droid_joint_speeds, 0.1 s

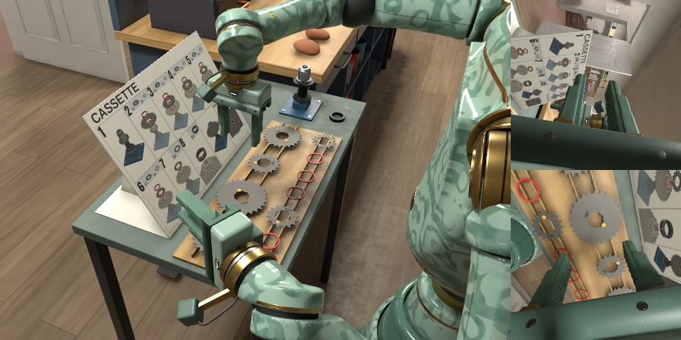R joints 97 -3 -89 65 -125 111 -53, 504 56 194, 0 0 -100, 100 -9 0, 60. L joints -7 30 34 129 -108 56 40, 445 354 280, 89 -47 -1, 0 0 100, 24. Torso joints 367. Base. Camera 181 737 734, 30 -70 -64, -92 -40 1

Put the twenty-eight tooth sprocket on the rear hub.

[0.00, 0.02, 0.00, 0.03, 0.00, 0.00, 0.01, 0.45, 0.00, 0.00, 0.00, 0.02, -0.02, 0.00, 0.02, 0.78, 0.000, 0.078, -0.012, 0.00]
